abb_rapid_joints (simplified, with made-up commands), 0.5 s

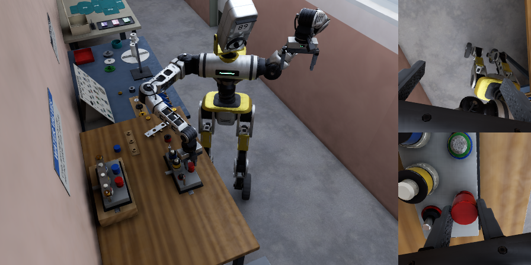R joints 91 30 -106 86 -88 74 17, 492 -138 934, 0 0 -100, -62 78 0, 35. L joints 9 144 26 92 -30 112 -156, 274 297 1380, 0 0 -100, 0 -100 0, 110. Torso joints 468. Base. Camera 1439 64 2097, -71 -12 -70, -14 99 -3
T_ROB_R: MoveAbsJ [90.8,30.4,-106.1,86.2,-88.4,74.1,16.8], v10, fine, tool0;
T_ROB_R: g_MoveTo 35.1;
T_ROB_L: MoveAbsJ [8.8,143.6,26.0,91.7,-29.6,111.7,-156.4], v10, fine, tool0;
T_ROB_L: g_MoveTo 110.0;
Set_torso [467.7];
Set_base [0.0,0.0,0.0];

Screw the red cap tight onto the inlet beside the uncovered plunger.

T_ROB_R: MoveAbsJ [90.4,31.0,-105.4,86.6,-88.8,74.4,75.7], v10, fine, tool0;
T_ROB_R: g_MoveTo 29.1;
T_ROB_L: MoveAbsJ [8.9,143.6,26.1,91.8,-29.6,111.7,-156.3], v10, fine, tool0;
